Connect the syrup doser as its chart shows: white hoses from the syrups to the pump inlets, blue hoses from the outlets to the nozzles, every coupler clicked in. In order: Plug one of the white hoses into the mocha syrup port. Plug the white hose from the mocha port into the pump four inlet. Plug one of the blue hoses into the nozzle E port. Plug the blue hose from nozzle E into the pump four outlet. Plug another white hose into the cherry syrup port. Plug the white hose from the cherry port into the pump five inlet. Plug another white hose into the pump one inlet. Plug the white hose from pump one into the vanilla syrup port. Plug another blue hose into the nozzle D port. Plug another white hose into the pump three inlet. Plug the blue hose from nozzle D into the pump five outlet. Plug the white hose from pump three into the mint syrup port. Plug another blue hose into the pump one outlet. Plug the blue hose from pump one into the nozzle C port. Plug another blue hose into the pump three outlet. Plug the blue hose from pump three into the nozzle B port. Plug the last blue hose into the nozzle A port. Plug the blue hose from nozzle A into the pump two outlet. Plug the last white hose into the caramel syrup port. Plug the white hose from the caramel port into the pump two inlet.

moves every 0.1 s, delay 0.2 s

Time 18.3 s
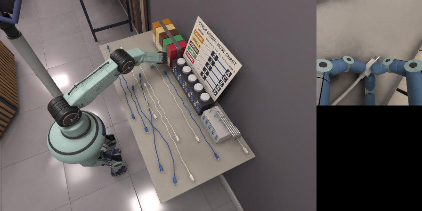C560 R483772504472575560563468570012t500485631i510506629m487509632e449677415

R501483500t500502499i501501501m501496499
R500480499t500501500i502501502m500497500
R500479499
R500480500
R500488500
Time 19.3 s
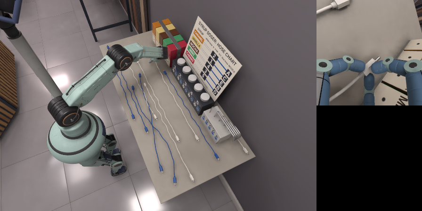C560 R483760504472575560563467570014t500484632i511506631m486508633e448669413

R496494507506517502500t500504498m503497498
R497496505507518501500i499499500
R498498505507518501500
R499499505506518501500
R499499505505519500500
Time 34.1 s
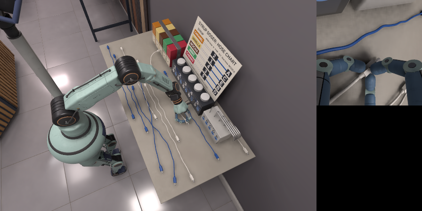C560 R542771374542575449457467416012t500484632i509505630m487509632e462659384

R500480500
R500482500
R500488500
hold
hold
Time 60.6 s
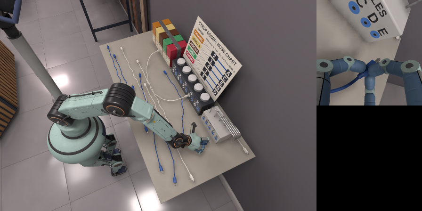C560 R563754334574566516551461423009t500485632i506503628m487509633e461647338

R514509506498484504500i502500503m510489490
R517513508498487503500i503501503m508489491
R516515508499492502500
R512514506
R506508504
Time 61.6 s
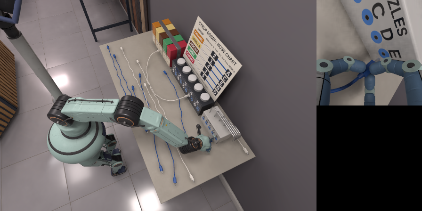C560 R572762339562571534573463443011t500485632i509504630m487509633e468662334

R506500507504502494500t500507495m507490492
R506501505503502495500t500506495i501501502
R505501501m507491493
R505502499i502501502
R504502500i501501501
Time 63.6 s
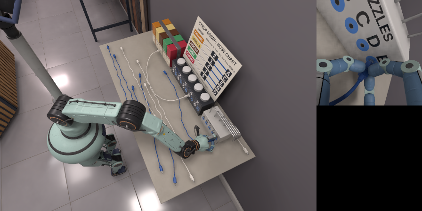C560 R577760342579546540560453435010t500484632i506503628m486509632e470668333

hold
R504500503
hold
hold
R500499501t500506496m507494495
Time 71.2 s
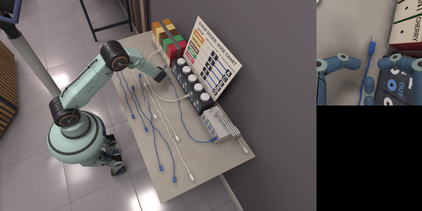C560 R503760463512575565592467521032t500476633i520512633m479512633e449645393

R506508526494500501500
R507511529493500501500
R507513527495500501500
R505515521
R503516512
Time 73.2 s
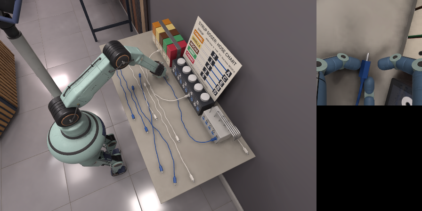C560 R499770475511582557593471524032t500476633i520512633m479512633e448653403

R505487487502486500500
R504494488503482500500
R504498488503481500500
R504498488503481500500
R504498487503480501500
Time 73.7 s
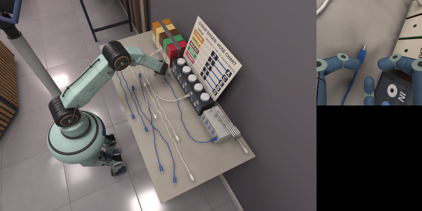C560 R501762471500580560586470540032t500476633i521512633m479512633e450650397

R504498487503481501500
R505497487503483501500
R504497488502486501500
R503499491501492501500
hold
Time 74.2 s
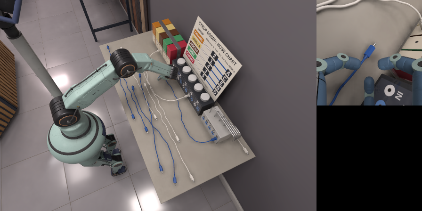C560 R502760464478576561568467566032t500476633i521512633m479512633e457657393

R500500500
hold
hold
hold
R497504508500499500500
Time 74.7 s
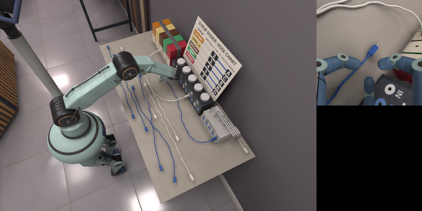C560 R503760462473575560563467570032t500476633i521512633m479512633e459660391

R495507516500496500500
R493511522501494500500
R492512524501493500500
R493516521500495500500
R495518515500497500500
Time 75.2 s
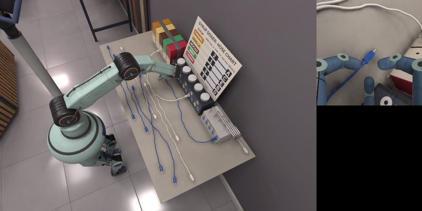C560 R500763469469575558559467574032t500476633i521512633m479512633e459664395

R498517508
R499513503
R500507500
R500504500t500508500i495497500m505497500
R500504500t500513500i489494500m510494500
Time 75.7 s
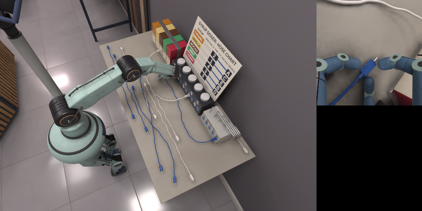C560 R498771474466575557556467576031t500476633i521512633m479512633e460673400

Ri489494500m510494500
R500504501t500500499i498499498m502499498
Rt500500497i499499497m503497496
Ri499499496m503496495
Rt500503499i497498498m505495497
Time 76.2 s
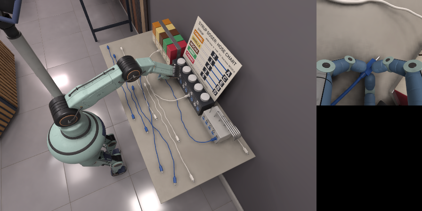C560 R498771474466575557556467576014t500486633i512507632m485510633e460674400

Rt500503499
R500500499m504495498
R500495500
R500489500
R500482500t500502499i501501501m501496499
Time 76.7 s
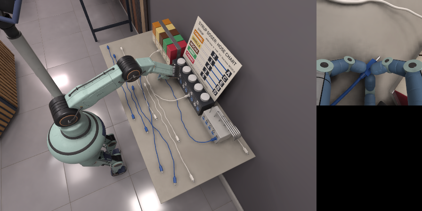C560 R498771474466575557556467576012t500486632i509506629m486509632e460674400

R500479500t500501499i502501501m500497499
R500479500
R500481500i502501501
R500489500
hold
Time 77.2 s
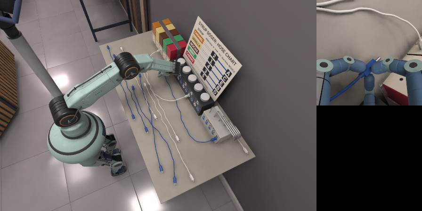C560 R498762474467575557556467576014t500485632i511506630m485508632e458668399

hold
R500500500
R500498498
R501491491500502500500t500502499i499499500m502497499
R502482484500505500500t500503499m503497499
R503476478501510500500
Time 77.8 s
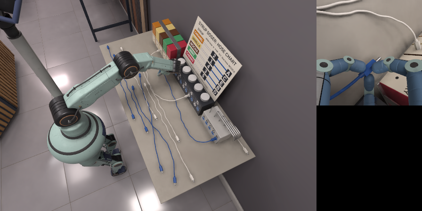C560 R498759474467575557556467576014t500485632i512507631m485508632e458665398

R502475475501515501500t500503498i499499499
R502476477501519501500
R501479480500519500500t500503498m503496498
R501481482500519500500i499500500
R501481483500519500500t500504498i498500500m504496497
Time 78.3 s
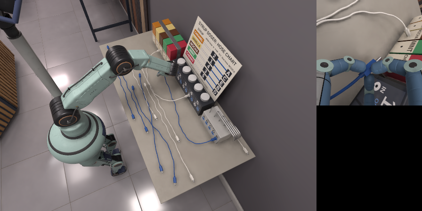C560 R500748463479574564571466562013t500485632i511506630m486508633e453648390

R501481482500519500500t500503498i500500501m503496498
R501481482501519500500
R502482482501519500500t500504497i499499499m504495497
R502484482500519500500m505495496
R503485481500519500500
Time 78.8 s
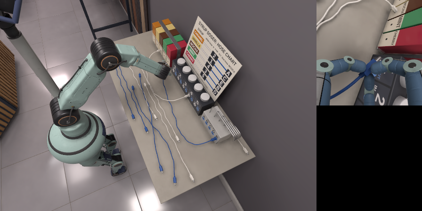C560 R502737454504573568588466532012t500485633i510506630m486508633e443632382

R504486480501519501500i498499499
R505489479501519501500i499499499
R506492478502519502500
R507495478503519503500i500500501
R508498478503518504500
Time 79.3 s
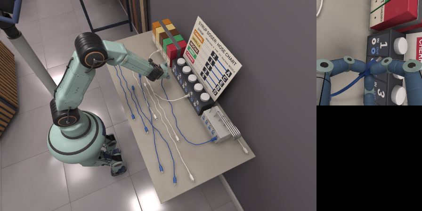C560 R505730443527572563594466498012t500485633i509505629m486508633e434622376

R508500479504517505500
R508501479506518506500
R509503479506518505500
R509504480506518505500t500505497i499500500m505493496
R510504479507517505500t500506496i499499499m506493495
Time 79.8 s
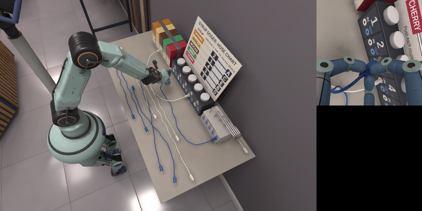C560 R510729431541571557590476464011t500485633i509505630m486508633e431619372

R511505476509516505500t500505497m505493496
R515508472511514505500t500506496m506493495
R519513468512512506500m507493494
R525522467514507507500
R529531470516503507500m507492494
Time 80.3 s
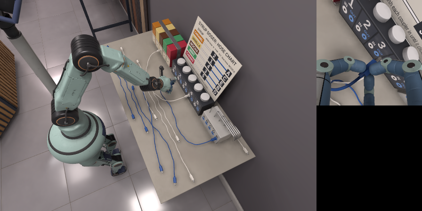C560 R516731419551567553577493436011t500485633i508504629m485508633e434620369

R530540477517500507500
R529543486515500506500
R528542493509500504500
R525537498504500501500
R520529502
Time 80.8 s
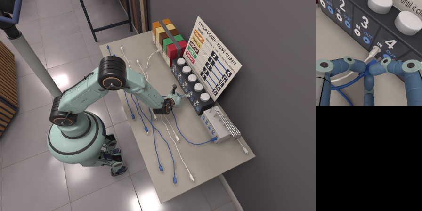C560 R531748406546558568571522433011t500485633i508504629m485508633e456639361

R514520504
R507510504
Ri501501502m506493495
Rt500505496i503502502m505494496
hold
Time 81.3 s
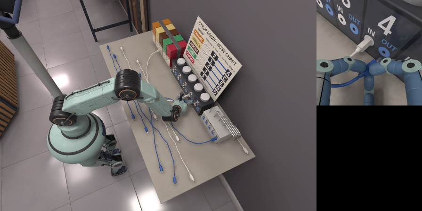C560 R541762407545556570571525434011t500485633i508504629m485508633e466654360

R501500500t500506496i501501502
R504498502500498499500i499499500m506493495
R506498503500496498500t500504497i501500501m504496497
R505500503t500505497i500499500m505495497
R504502502t500506496i499499499m506494496
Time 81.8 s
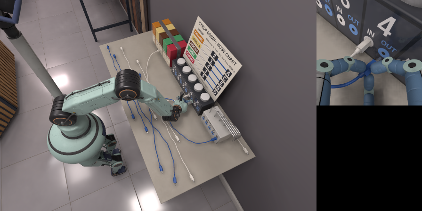C560 R541761407545555570572524435012t500485633i510505631m485508633e466654360

R504503502i498498499
R504502502500500499500m506494495
R502500501502503496500
R501498500504507492500i499500500
R501497499504508490500
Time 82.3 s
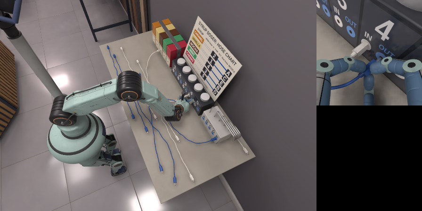C560 R544762409544555571574523437012t500485633i510504630m485508633e467656361

R501497498504508490500t500505496i499501499m505495496
R503498498504508490500t500504497i501501500m504496497
R504499500504507492500t500505496i500500499m505496496
R504499501503506494500t500505497i501500500m505496497
R504499502502504495500t500506496i499500499m506495496
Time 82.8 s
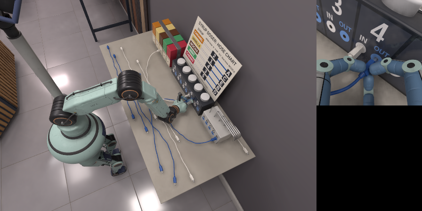C560 R545761408561541568568517428012t500485633i508505629m485507633e467657362

Ri498499499m507495496
R503500501t500507496i497499499m508494495
Rt500508495i497498498m510493494
Ri497498498m510493493
hold
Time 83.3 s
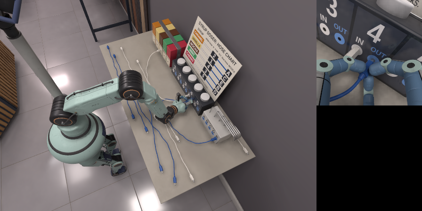C560 R546760408568535565564515425011t500485632i507504628m484508632e468659364

R504499501
hold
R503499501
R503499501
R504499501
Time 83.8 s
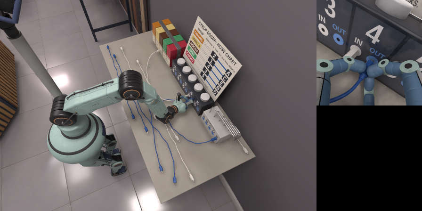C560 R546760408568535565564515425009t500485632i505502627m485508632e468659364

R503499501
hold
hold
Rt500506496m507494496
R501499500t500502499m503498499
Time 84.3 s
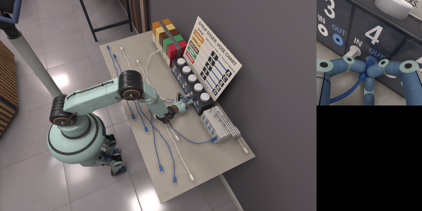C560 R546760408568535565564515425009t500485632i504502627m485508632e468659364

Rt500499500i501501500m499500500
R499500500t500497500i502501500m498501500
R495502500501502500500
R491504499502504501500
R490504499502505501500
R492503499502504500500t500506500i503502506m504498500
hold
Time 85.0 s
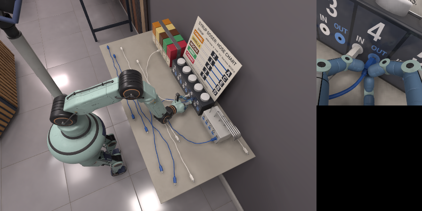C560 R544761408570534563561516423013t500482632i506503627m483509632e468659365

R500501501501501500500m504498500
R502500501t500503500m504498500
R502499501t500500499m501500500
R504499501t500504498i496498498m505498497
R506499502t500507495i492495494m508495493
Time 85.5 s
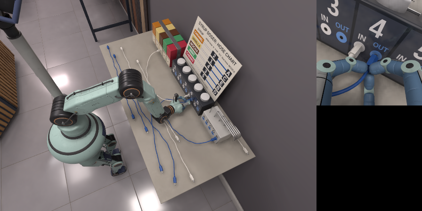C560 R543761407572533561559518421007t500488633i508504631m488507633e467659366

R508499503t500508495i492495494m510494492
R510499504t500507496i493496496m509495494
R513499505i494496496
R515499505
R513499504m509495494
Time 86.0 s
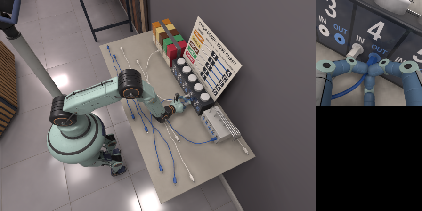C560 R544761408572533561559518421004t500489631i505503629m489507631e467659366

Rt500508496i493495495m511494493
R512500506t500510495i491495494m512493492
R512501507t500511495i490494493m514493491
R511502507t500512494m515492490
R510503507i489493492
R505502504
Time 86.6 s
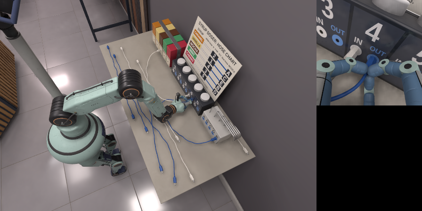C560 R545760408572533561559518421004t500488630i505503628m488507630e468660366

R500501501
R497501499
R495501498t500510494i490493493m513492490
Rt500509494i492495495m511493491
Rt500507495i495496497m509494493
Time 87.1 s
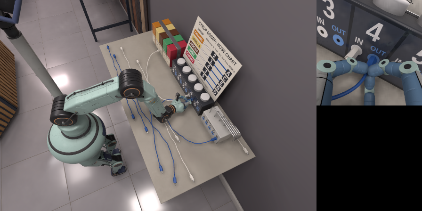C560 R545760408572533561559518421003t500490632i504503629m489507632e468659366

Rt500505497i497497499m506495496
Rt500504498i498498500m505496497
Rt500503498i499499500m504497497
Rt500499499i503501501m500499498
R500499500t500491500i510505501m494502499
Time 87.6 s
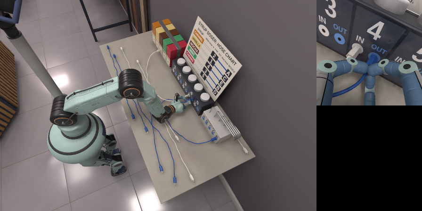C560 R544761407572533561559518421003t500490633i504503630m490507633e467659366

R498494496t500487500i515508502m490505500
R493488492t500488501i514508502m490505501
R483484497t500493500i509505501
R472485507499499500500
R463487518496494500500
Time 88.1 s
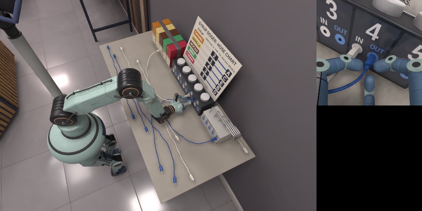C560 R542758406572533561559518421025t500478633i517510632m482511632e466656364

R459491525493489499500
R463494524491486498500
R470496522491484498500
R475497520491483498500
R477498520491482498500
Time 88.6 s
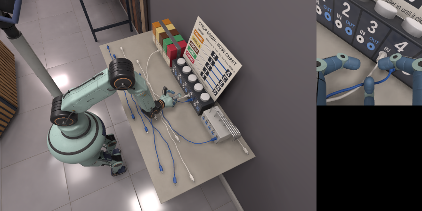C560 R523752414564538567569510428032t500475633i521512633m479512632e459645368

R478497520491482498500
R479498521491483498500
R479499522491483497500
R480500522492483496500
R481500523492483496500
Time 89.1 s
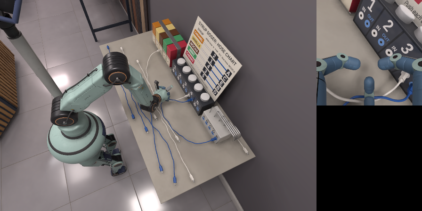C560 R510751425543547577588496453032t500476633i521512633m479512632e454639371

R481499524492483496500
R480500524492482495500
R480500524492483494500
R481500525493483494500
R480500525493483494500
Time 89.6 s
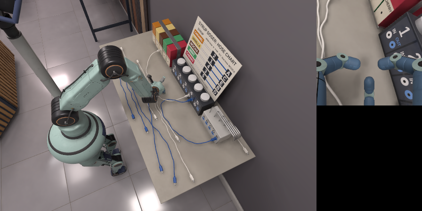C560 R498751437523556580597483484032t500476633i521512633m479512632e450637376

R480500525493483493500
R479500526494483492500
R479500526495483493500
R479500526495483494500
R478500527495483495500
